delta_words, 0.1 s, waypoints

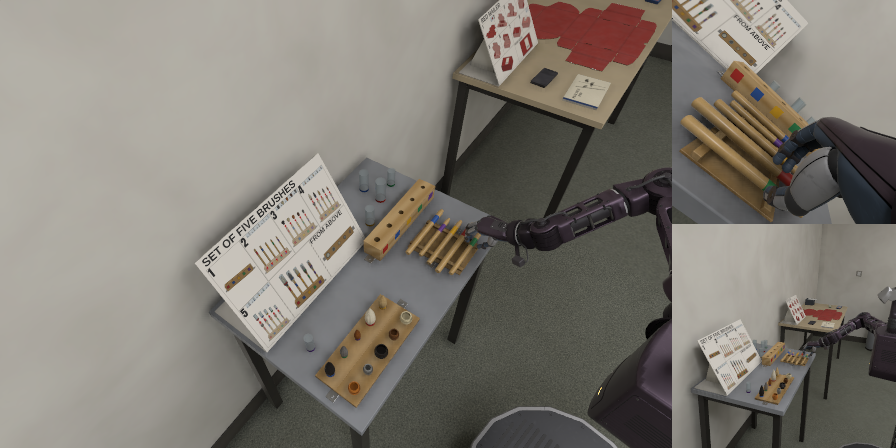R 311 1012 744, -27 94 21, -74 -35 58, 22, tips 12 22 104, 20 57 105, 5 57 105, -8 34 55, -18 33 50. Base. Camera 1058, -5 77 63, 100 7 0

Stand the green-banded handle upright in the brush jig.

R left 5 down 17 away 4 tipright 1 close 1t500500500i500500500m500500500r501499500l500500500 B500500500
